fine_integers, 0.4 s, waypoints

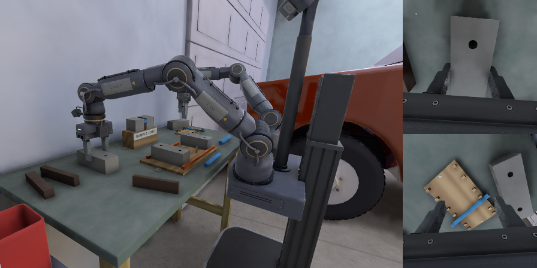R 593 -182 953, -1 0 -100, 83 -56 -1, 78. L 577 440 869, 1 0 -100, -1 -100 0, 56. Base. Camera -53 894 1167, 41 -87 -27, -89 -44 7
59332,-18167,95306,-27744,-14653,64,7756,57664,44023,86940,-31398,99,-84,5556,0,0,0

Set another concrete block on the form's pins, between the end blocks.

66349,-25158,94594,-25121,-18798,34,7756,57668,44017,86956,-31405,95,-73,4455,-6,-19,0
